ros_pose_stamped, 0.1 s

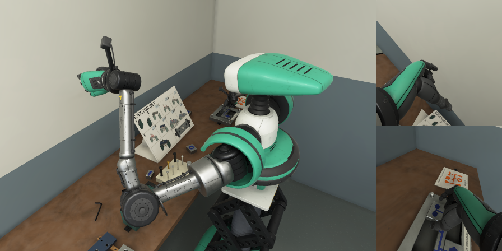R 406 -668 900, 42 -2 -91, 0 -100 2, 44, tips 15 7 124, 15 87 125, 6 44 74, -10 40 65, -22 39 59. L 494 269 1479, 65 -73 -21, -71 -68 18, 72, tips 15 12 123, 16 -106 124, 6 -43 75, -10 -40 66, -21 -39 60. Base. Camera -153 745 1789, 43 -70 -57, -85 -52 0
right_pose: {position: {x: 0.4059, y: -0.6677, z: 0.8997}, orientation: {x: 0.976, y: 0.002, z: 0.215, w: 0.010}}
right_gripper: {position: 0.0437}
right_thumb: {thumb_x: 0.0152, thumb_y: 0.0066, thumb_z: 0.1245}
right_index: {index_x: 0.0151, index_y: 0.0869, index_z: 0.1253}
right_middle: {middle_x: 0.0064, middle_y: 0.0437, middle_z: 0.0742}
right_ring: {ring_x: -0.0096, ring_y: 0.0401, ring_z: 0.0653}
right_little: {little_x: -0.0216, little_y: 0.0391, little_z: 0.0590}
left_pose: {position: {x: 0.4936, y: 0.2690, z: 1.4792}, orientation: {x: 0.738, y: -0.250, z: 0.545, w: 0.309}}
left_gripper: {position: 0.0717}
left_thumb: {thumb_x: 0.0151, thumb_y: 0.0123, thumb_z: 0.1230}
left_index: {index_x: 0.0155, index_y: -0.1055, index_z: 0.1238}
left_middle: {middle_x: 0.0063, middle_y: -0.0434, middle_z: 0.0748}
left_ring: {ring_x: -0.0101, ring_y: -0.0397, ring_z: 0.0661}
left_little: {little_x: -0.0211, little_y: -0.0388, little_z: 0.0598}
base: {forward: 0.0000, left: 0.0000, turn_left: 0.000}

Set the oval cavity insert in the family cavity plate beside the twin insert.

right_pose: {position: {x: 0.4087, y: -0.6472, z: 0.9183}, orientation: {x: 0.976, y: 0.007, z: 0.215, w: 0.009}}
right_gripper: {position: 0.0439}
right_thumb: {thumb_x: 0.0152, thumb_y: 0.0069, thumb_z: 0.1245}
right_index: {index_x: 0.0151, index_y: 0.0870, index_z: 0.1252}
right_middle: {middle_x: 0.0064, middle_y: 0.0437, middle_z: 0.0736}
right_ring: {ring_x: -0.0096, ring_y: 0.0401, ring_z: 0.0656}
right_little: {little_x: -0.0214, little_y: 0.0392, little_z: 0.0591}
left_pose: {position: {x: 0.4937, y: 0.2691, z: 1.4792}, orientation: {x: 0.738, y: -0.250, z: 0.545, w: 0.309}}
left_gripper: {position: 0.0714}
left_thumb: {thumb_x: 0.0150, thumb_y: 0.0120, thumb_z: 0.1231}
left_index: {index_x: 0.0157, index_y: -0.1056, index_z: 0.1242}
left_middle: {middle_x: 0.0063, middle_y: -0.0434, middle_z: 0.0747}
left_ring: {ring_x: -0.0102, ring_y: -0.0398, ring_z: 0.0660}
left_little: {little_x: -0.0207, little_y: -0.0387, little_z: 0.0597}
base: {forward: 0.0000, left: -0.0001, turn_left: 0.000}
